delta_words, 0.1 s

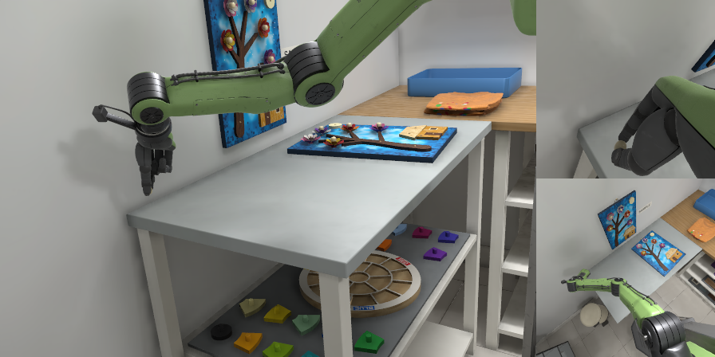R -266 313 952, -21 98 0, 1 0 100, 3, tips 15 33 124, 16 58 126, 6 44 71, -10 41 63. Base. Camera 379, -3 32 95, 100 10 0

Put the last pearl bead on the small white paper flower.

R left 1 up 3 near 11 ccw 3 tipright 1 close 3t500504499i500496499m500500500r500500500 B500500500
